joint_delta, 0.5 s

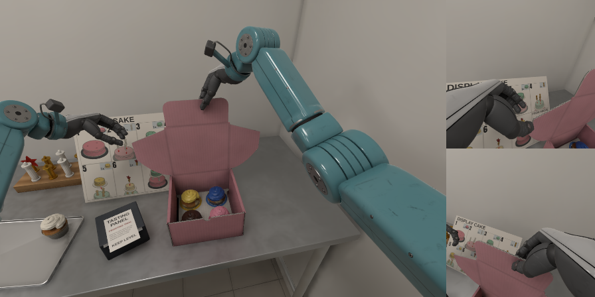R joints 84 1 -26 52 40 -80 35, 681 -42 1216, -1 50 -87, 100 1 0, 0, tips 15 41 124, 21 54 125, 4 54 125. L joints 66 21 -13 55 64 -72 18, 682 205 1129, 1 -74 -67, -100 -1 0, 30, tips 15 -24 124, 21 -69 125, 4 -69 125. Torso joints 369. Base. Head -9 35. Camera 135 -14 1443, 81 -13 -57, -15 -99 0

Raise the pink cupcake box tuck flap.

R392560467721465554549500t502518493i499489495m501492496 L499500500499500501499501t500500500i500500500m500500500 T501 B500500500
